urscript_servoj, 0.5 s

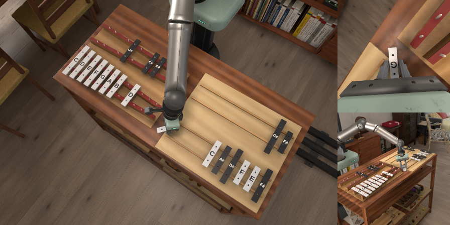R joints -24 54 5 69 -14 47 80, 665 296 881, 21 -1 -98, -68 -72 -13, 29. Torso joints 522. Base. Camera 900 503 1942, -26 -21 -94, -59 81 -2
servoj([-0.4244, 0.9431, 0.0943, 1.2101, -0.2506, 0.8258, 1.3933])
rq_move(188)
set_torso([0.522])
set_base([0.000, 0.000, 0.0000])

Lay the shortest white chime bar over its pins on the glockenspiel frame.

servoj([-0.4209, 0.9258, 0.0986, 1.2080, -0.2481, 0.8456, 1.3791])
rq_move(225)
